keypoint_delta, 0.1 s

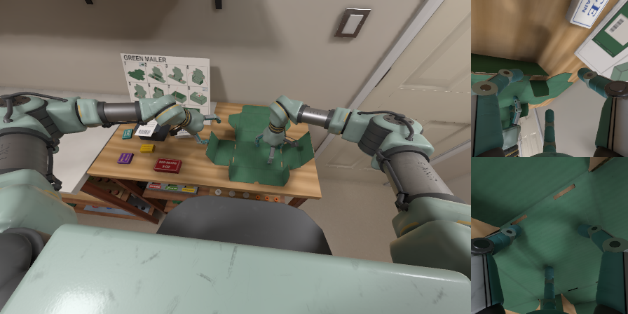R 155 591 424, -1 100 0, -92 -1 -40, 100, tips 0 -58 146, 51 29 146, -50 28 147. L -122 498 479, 34 81 48, -77 -6 63, 98, tips 0 58 146, 47 -28 146, -50 -29 147. Base. Head 6 56. Camera 1458, 0 83 55, 100 0 0

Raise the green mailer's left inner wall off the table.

R499514498500498499508501503t500502500i495501502m497502501 L483507504498499503506498499t500500500i500489500m500500500 B500500500
